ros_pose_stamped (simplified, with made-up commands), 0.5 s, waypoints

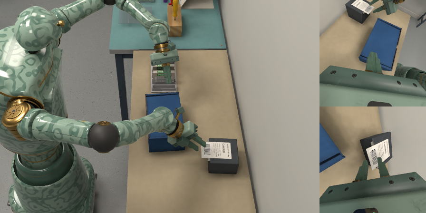R 702 -186 99, 70 -5 -71, 71 -4 71, 28. L 591 96 168, 18 -68 -71, -96 -26 1, 0. Base. Camera 536 -1103 1375, 1 66 -75, 100 -1 0
right_pose: {position: {x: 0.7024, y: -0.1860, z: 0.0987}, orientation: {x: 0.673, y: 0.633, z: 0.260, w: 0.280}}
right_gripper: {position: 0.0279}
left_pose: {position: {x: 0.5912, y: 0.0959, z: 0.1680}, orientation: {x: 0.735, y: -0.559, z: 0.301, w: 0.236}}
left_gripper: {position: 0.0000}
base: {forward: 0.0000, left: 0.0000, turn_left: 0.000}

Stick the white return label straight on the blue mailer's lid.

right_pose: {position: {x: 0.7239, y: -0.1864, z: 0.0985}, orientation: {x: 0.673, y: 0.632, z: 0.262, w: 0.280}}
left_pose: {position: {x: 0.5909, y: 0.0959, z: 0.1682}, orientation: {x: 0.735, y: -0.559, z: 0.302, w: 0.235}}
left_gripper: {position: 0.0003}
base: {forward: 0.0000, left: 0.0001, turn_left: 0.000}
